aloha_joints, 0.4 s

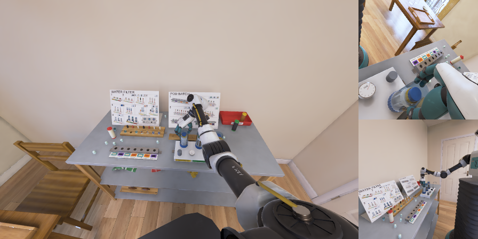R joints 49 16 60 50 -110 -84, 556 -266 154, 0 0 -100, 1 100 0, 50, tips 15 14 124, 24 79 125, 6 79 125, -10 40 65, -21 39 58. Torso joints 461. Base. Head -22 40. Camera 72 -36 723, 71 -29 -65, -38 -93 0
[0.848, 0.275, 1.050, 0.879, -1.915, -1.465, 0.52, 0.015, 0.014, 0.124, 0.024, 0.079, 0.125, 0.006, 0.079, 0.125, -0.010, 0.040, 0.065, -0.021, 0.039, 0.058, 0.461, 0.000, 0.000, 0.000, -0.386, 0.698]

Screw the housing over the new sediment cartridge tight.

[0.538, 0.298, 1.555, 0.722, -1.590, -0.640, 0.35, 0.018, 0.051, 0.114, 0.022, 0.059, 0.121, 0.006, 0.060, 0.119, -0.010, 0.040, 0.061, -0.021, 0.039, 0.055, 0.461, 0.000, 0.000, 0.000, -0.387, 0.698]
